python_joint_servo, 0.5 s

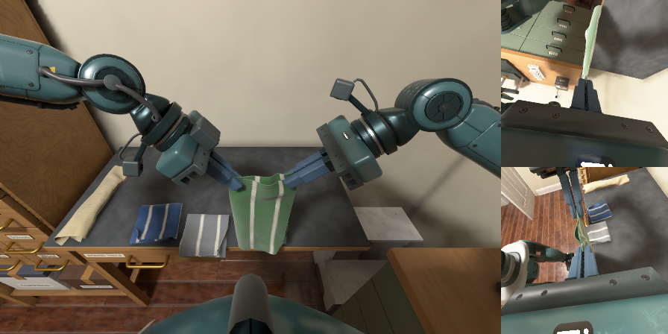R joints 64 55 -51 125 109 -67 -25, 360 -71 1130, -1 77 -64, 100 1 -1, 3. L joints 136 40 -128 124 -37 34 -40, 357 29 1128, 0 -64 -77, 100 0 0, 3. Torso joints 446. Base. Head 0 42. Camera 113 0 1380, 74 0 -67, 0 -100 0
right.servo_j([1.125, 0.958, -0.891, 2.189, 1.906, -1.170, -0.445])
right.gripper.move(0.003)
left.servo_j([2.367, 0.696, -2.237, 2.167, -0.651, 0.587, -0.698])
left.gripper.move(0.003)
torso.move(0.446)
base.move(0.000, 0.000, 0.000)
head.move(0.001, 0.735)

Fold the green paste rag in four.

right.servo_j([0.977, 1.006, -0.952, 2.233, 1.806, -1.062, -0.530])
right.gripper.move(0.004)
left.servo_j([2.284, 0.652, -2.339, 2.227, -0.763, 0.411, -0.692])
left.gripper.move(0.004)
